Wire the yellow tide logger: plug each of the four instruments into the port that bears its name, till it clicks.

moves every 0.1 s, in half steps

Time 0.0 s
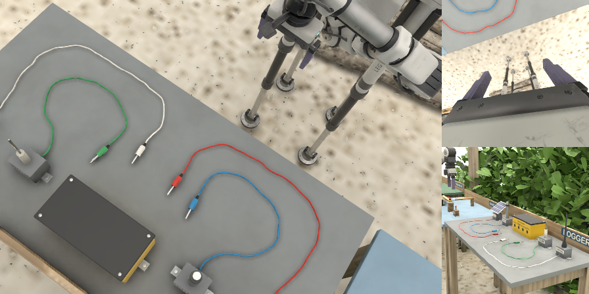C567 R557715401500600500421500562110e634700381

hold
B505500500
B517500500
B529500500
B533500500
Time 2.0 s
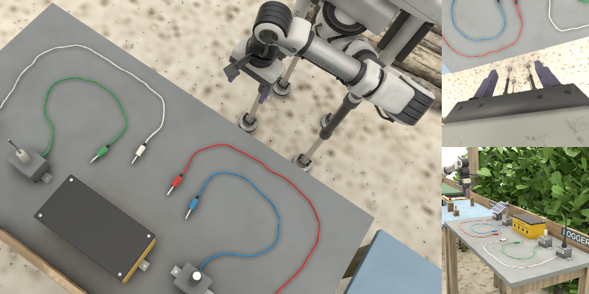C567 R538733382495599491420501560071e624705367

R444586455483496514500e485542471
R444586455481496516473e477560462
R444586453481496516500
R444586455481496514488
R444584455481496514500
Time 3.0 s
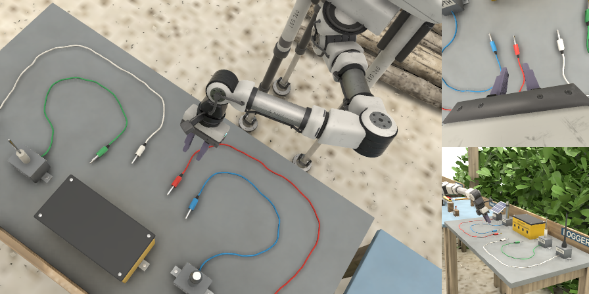C567 R509780357476589462416501554032e611725355

R469566469
R482548477498500502500
R491526487
hold
hold
hold
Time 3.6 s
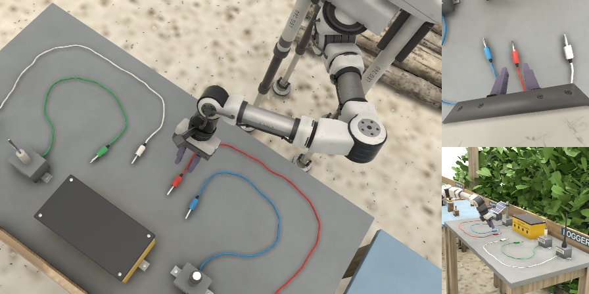C567 R505789353475588461416500554032e607731354

hold
R497510494
R493522489
R488536483500498500500
R486544479
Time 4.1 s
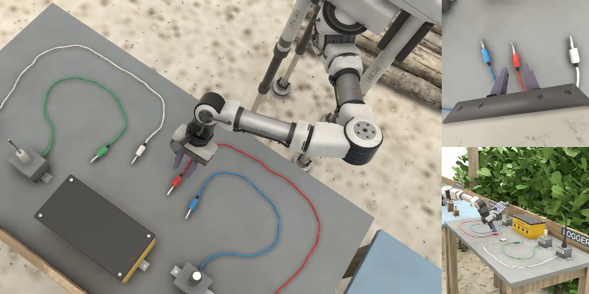C567 R504795350475588460415500553032e606733353

R484544479
R486540481e488528495
R491532485e495528494
R493522491e496518496
R498512496e500508498
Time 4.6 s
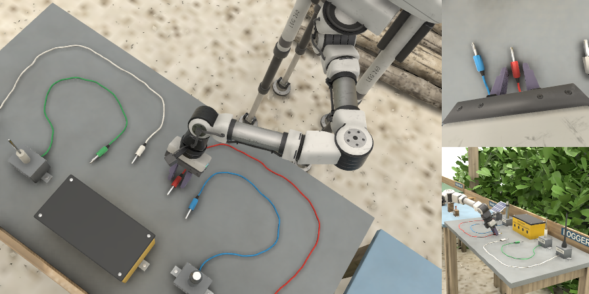C567 R501803346475588460415500553032e603740352

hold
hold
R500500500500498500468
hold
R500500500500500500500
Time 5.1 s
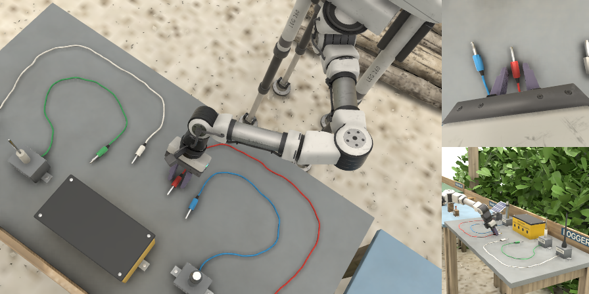C567 R501804346475588460415500553030e603740352

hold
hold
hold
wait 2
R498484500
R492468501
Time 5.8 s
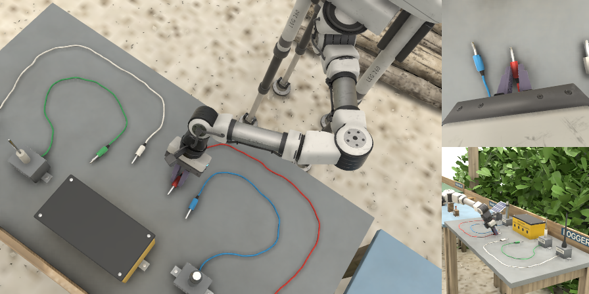C567 R501802346475588460415500553014e603739352

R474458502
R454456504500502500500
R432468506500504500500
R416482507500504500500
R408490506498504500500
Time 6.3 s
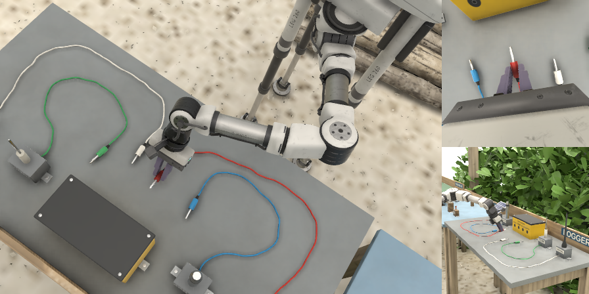C567 R486793347475589461416500555014e590736354

R408494500498504500500
R418498485
R433500472500502502500
R455502466500502502500
R473504470
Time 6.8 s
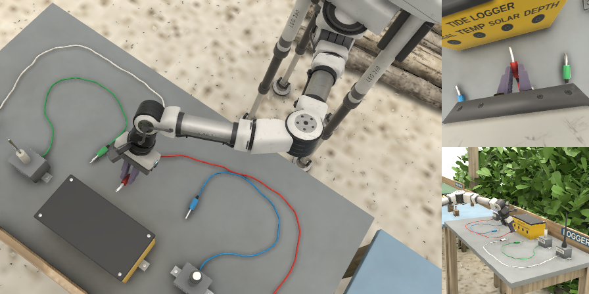C567 R467792344474588461418500557014e572738359

R488502483
R495500494
hold
hold
R500500496506500495500
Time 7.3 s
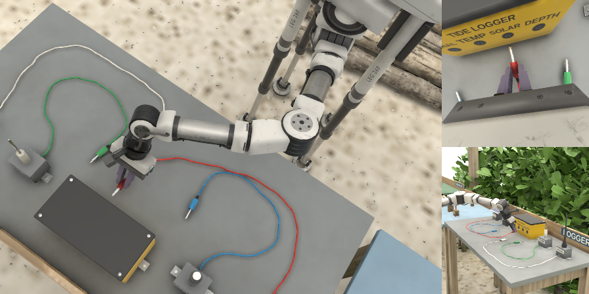C567 R465793341473588462418500557014e571739359

R497500494511500491500
R495500494515500489500
R497498494517500486500
R497498494517500488500
R498498496513500491500
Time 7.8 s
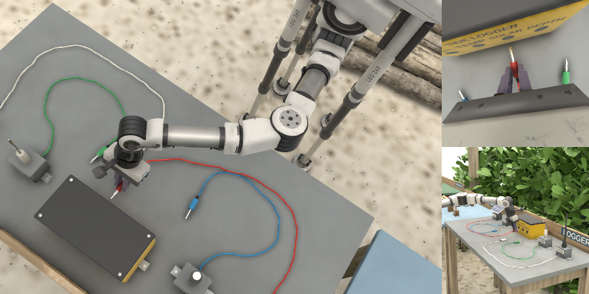C567 R464792339483595475418500557014e564740362

hold
R498500500502500500500
hold
hold
R497498492500502500500
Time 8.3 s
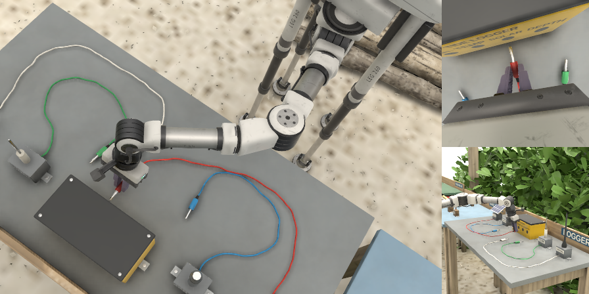C567 R463792339484596477418500557014e563740363

R493498487
R491498485502500500500
R491500487
R489500485
R488500483
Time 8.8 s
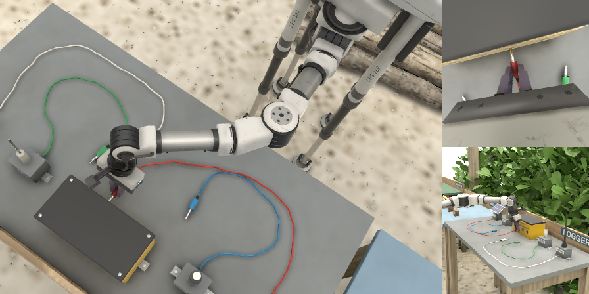C567 R461792335484596478418499558014e559741365

R486500479
R486500479
R486502477498500500500
R486502477
R484502475
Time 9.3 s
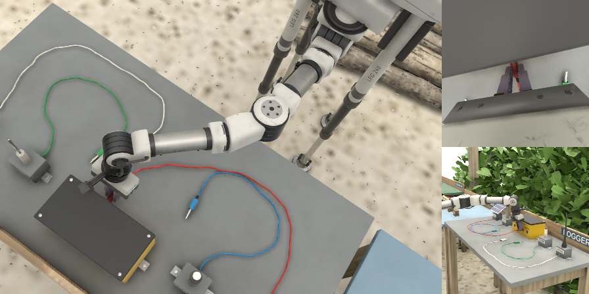C567 R458792331486597479418500558014e553742369

R481502471
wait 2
R493502487
hold
R493502489
R497502494
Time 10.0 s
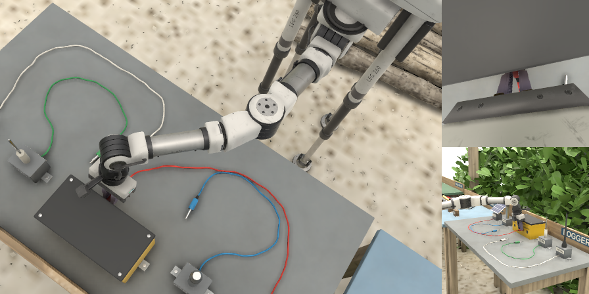C567 R457792330485597479418500558014e551742370

R502502500
R502502502
hold
hold
R500500500
hold
hold
hold
R500500500
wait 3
R500500500500500500518
hold
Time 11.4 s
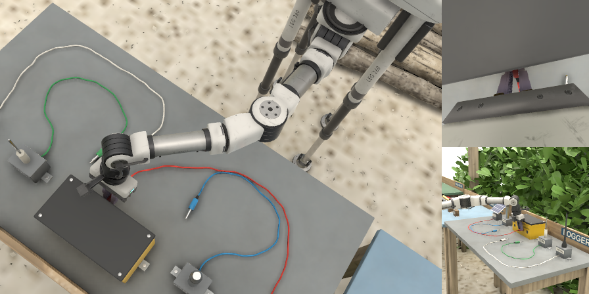C567 R457792330484596478418500558014e553742369

hold
hold
hold
hold
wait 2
R505484508
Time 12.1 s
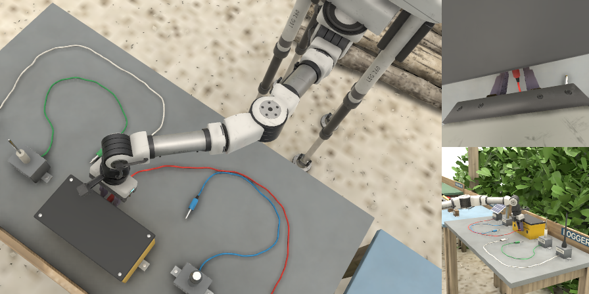C567 R457792330484596478418500558032e553742369

R511468515
R519456532498500500500
R524458550496498502500
R532476568494496505500
R537498579490494505500
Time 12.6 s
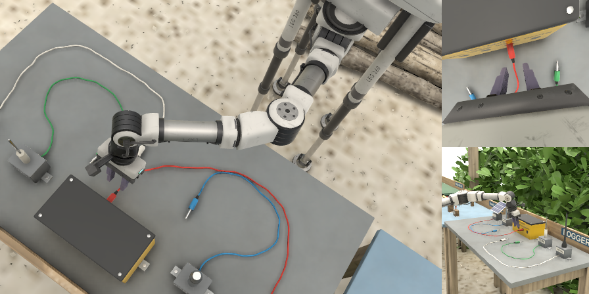C567 R463783341483595474417500556032e563735364

R535510583489492507500
R535514583489492509500
R535514583489492509500
R535516583489494507500
R533522577490494505500
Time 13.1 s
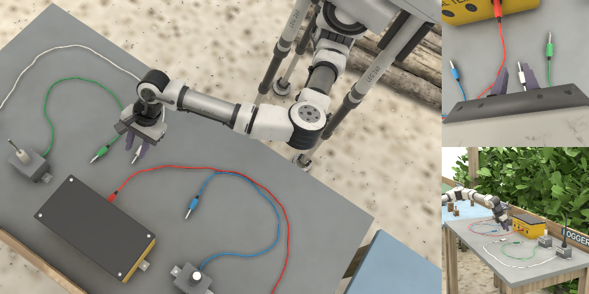C567 R473787363478590462414500551032e573730360

R528528566494496503500
R516534541498498502500
R505534516
R500524502e496518496
hold
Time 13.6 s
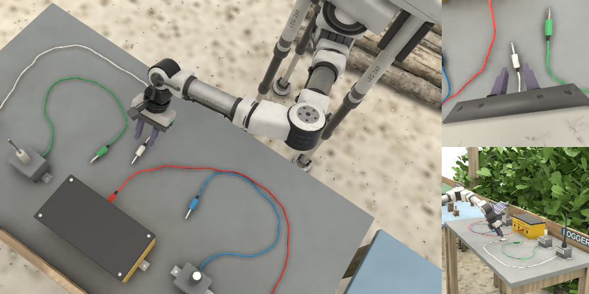C567 R477794373477588459413500549032e572732360

hold
hold
R497510494
R493522489
R491530485498498500500
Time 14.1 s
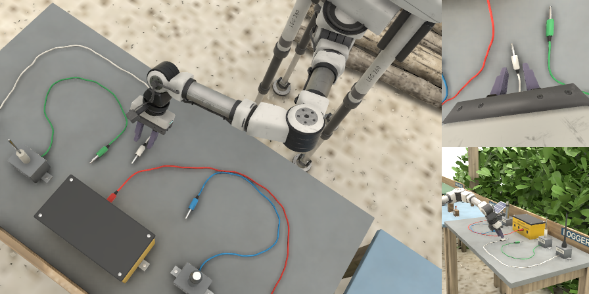C567 R476797371477588459413500549032e572733360

R490534483
R491530487
R493520491
R497510494
hold
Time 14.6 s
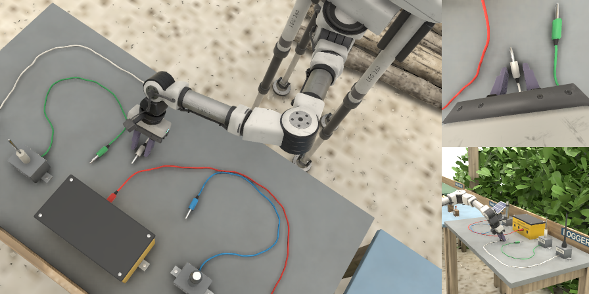C567 R474803368477588458412500548032e570737360

hold
R500500500500500500468
hold
hold
hold
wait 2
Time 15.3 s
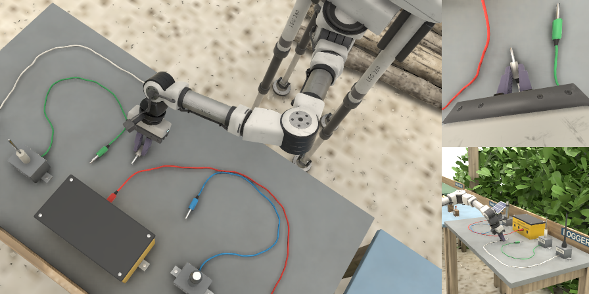C567 R474803368477588458412500548014e570737360

hold
hold
R500482500
R500462500
R502438500
R503422494500502500500
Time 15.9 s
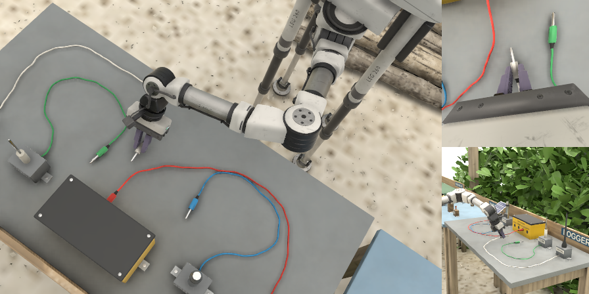C567 R474796368477588458412500548014e571733360

R514422473500504500500
R526436448502504498500
R536462427502504500500e561496481
R543488414500506500500
R546500408498506500500
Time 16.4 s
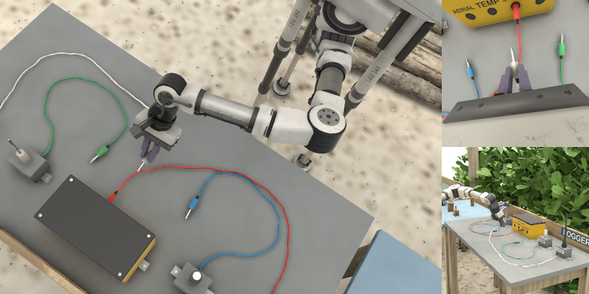C567 R482782353476588460415500552014e584728357

R546502408500506500500
R542506408500506500500
R532514409500504500500
R513530419500504500500
R494544432
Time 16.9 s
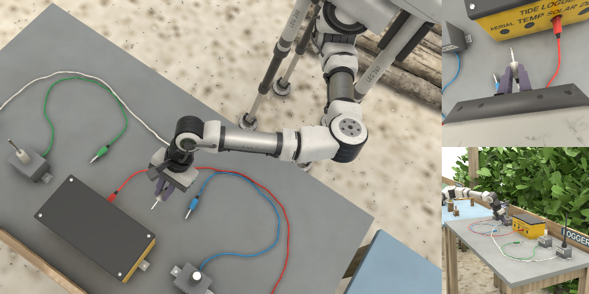C567 R491785329474589462417500556014e597733353

R486544453
R483534471498500500500
R491516487
R498504496
hold
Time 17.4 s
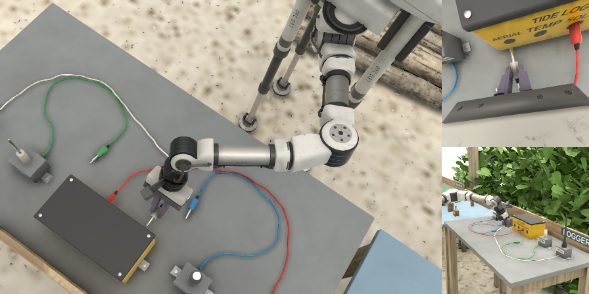C567 R488793321473588461417500556014e594737353

hold
R496500496
R493502491500500502500
R491502489
R491500487
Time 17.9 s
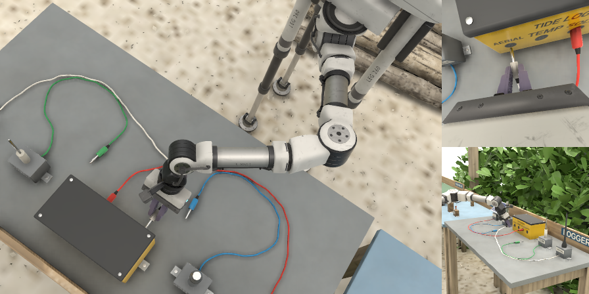C567 R486793319473588461417499556014e593738353

R489498485
R486500483
R486502481498500500500
R486502481
R486502479
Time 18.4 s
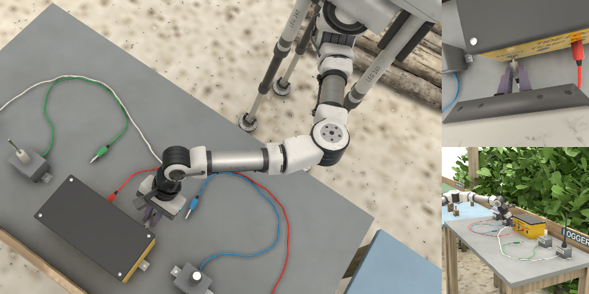C567 R483793315473588461417500556014e589739353

R486502479
R484502477
R484502477
R488502481
hold
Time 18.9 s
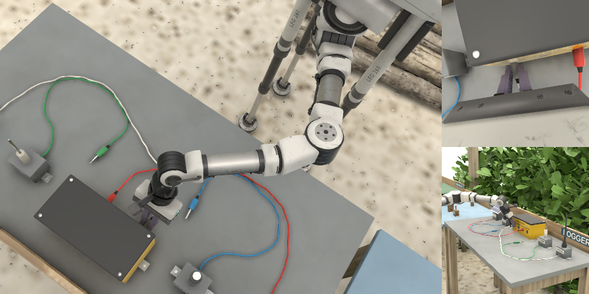C567 R482793313474589462417500556014e585740354

hold
R498502496
R502502502
R502502504
hold
R502502504
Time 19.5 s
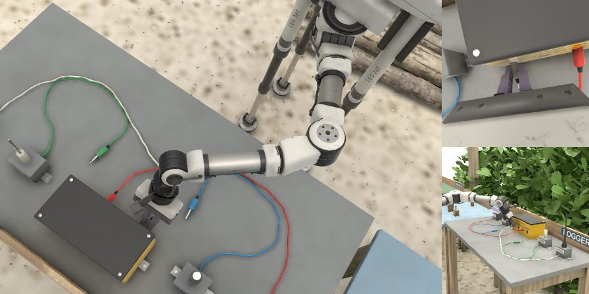C567 R482793313472588461417499556014e587739354

hold
R500500500
hold
hold
hold
R500500500
hold
hold
hold
R500500500500500500518
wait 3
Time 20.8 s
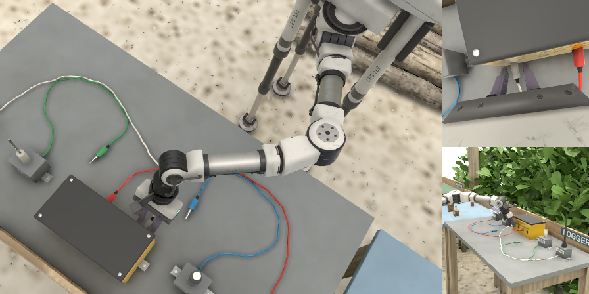C567 R482793313473588461417500556031e587739354

hold
hold
R505484512
R508466527
R502456550
R488458569500502500500
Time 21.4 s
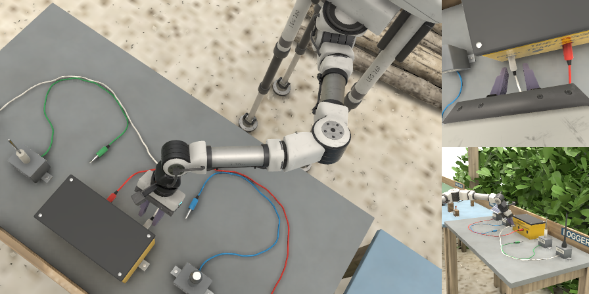C567 R483787319473588460417500556032e588735354

R469474583500504500500
R454494590502504498500
R448506593502506498500
R448508593502508500500
R448506593500508500500
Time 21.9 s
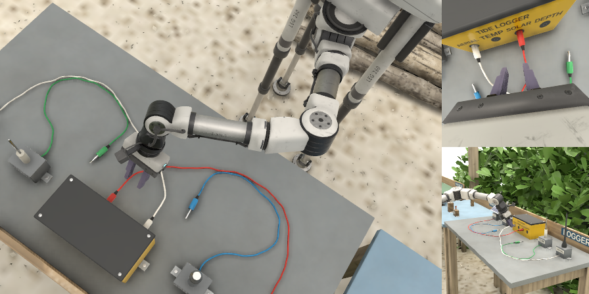C567 R471784343471588462420500561032e578732358

R448506593500506500500
R448506595502506500500
R448508591502506500500
R447520579500506500500
R449534563
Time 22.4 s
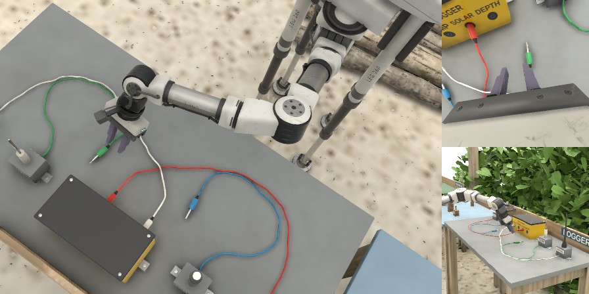C567 R457787367469588464424500565032e562732365

R461540533
R474538506
R490524495
hold
hold
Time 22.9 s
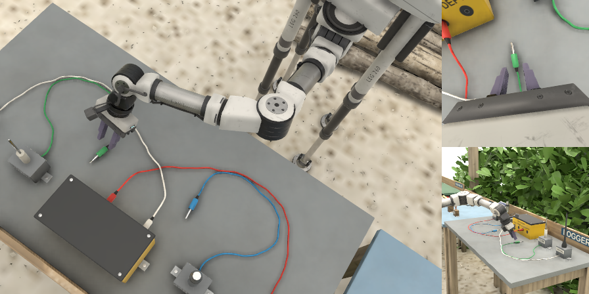C567 R451795371469588464424500565032e556736368

hold
R494510495500502500500
R489522487
R486532483500502498500
R485536483
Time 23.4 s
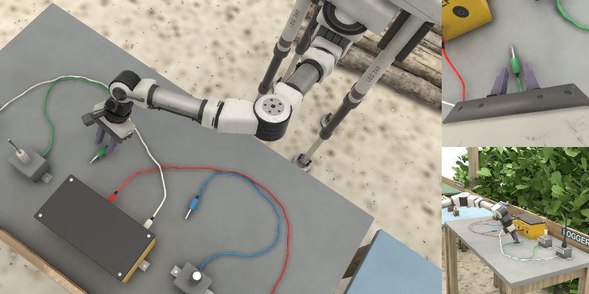C567 R448800368470589465425501566032e555739368

R487532487
R491522491e496520500
R497512494
hold
hold
R500502498498500500468
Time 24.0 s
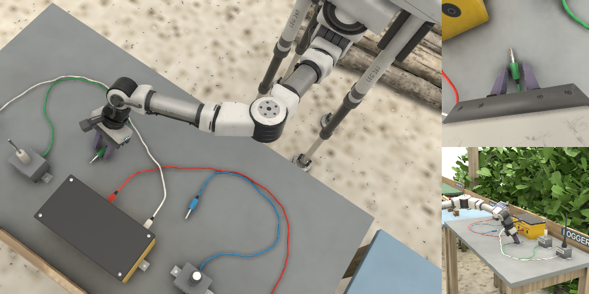C567 R447803366469588465425500566032e553743369

hold
R500502498500500500500
hold
hold
hold
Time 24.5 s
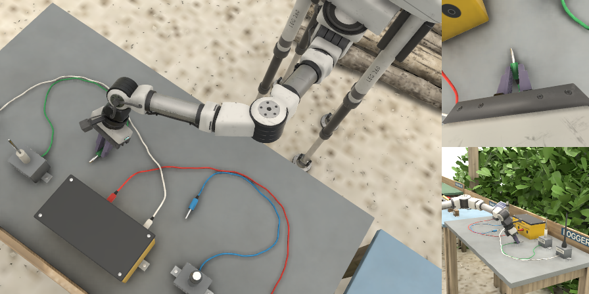C567 R447803366469588465425500567014e553743369

hold
hold
R500486500
R502464498
R507438491
R520428480500498500500
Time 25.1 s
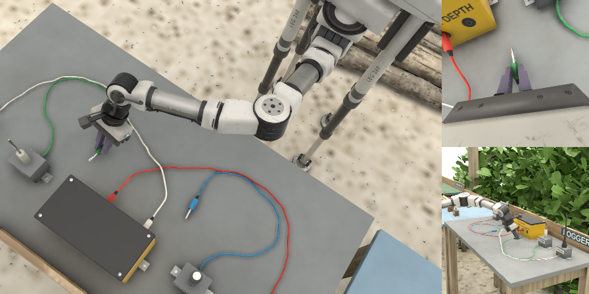C567 R448794365469588464425500566014e554739368

R543444460500494500500
R563468440500492500500
R574484431500492500500
R576490429500492500500
R576492427500490500500
